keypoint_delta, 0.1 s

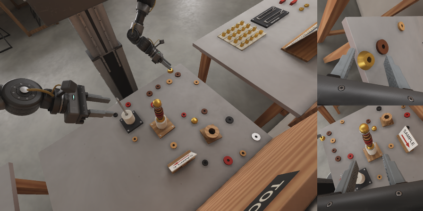R -215 408 253, 66 71 25, 35 0 -94, 47. L -10 722 736, 71 62 -34, 0 -48 -88, 56. Base. Camera 756, -9 85 52, 99 11 0

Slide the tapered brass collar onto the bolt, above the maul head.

R501500500 L500516499499499499500499499
